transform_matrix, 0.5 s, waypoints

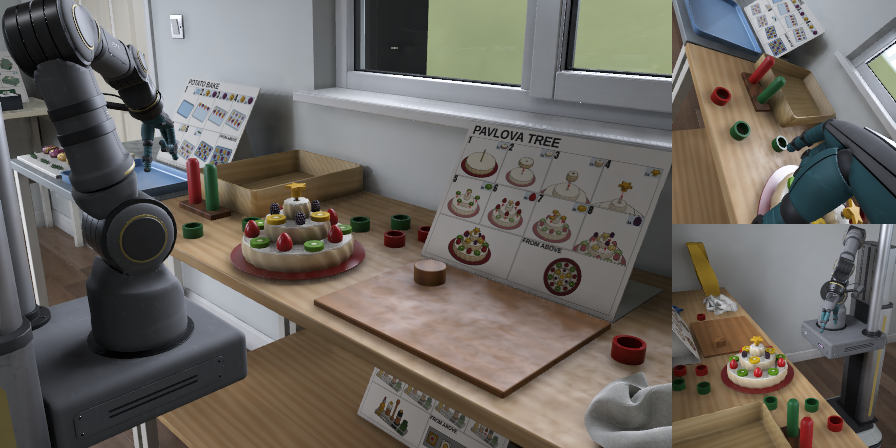R 283 334 221, 0 0 -100, 86 51 0, 61, tips 12 -11 103, 13 89 104, 6 37 62. Base. Camera -300 -832 515, 63 71 -32, 75 -67 -1
matrix: -0.506 0.862 0.002 0.283 0.862 0.506 0.000 0.334 -0.001 0.002 -1.000 0.221; gripper: 0.061; thumb: 0.012 -0.011 0.103; index: 0.013 0.089 0.104; middle: 0.006 0.037 0.062
base: 0.000 0.000 0.000

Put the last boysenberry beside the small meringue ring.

done
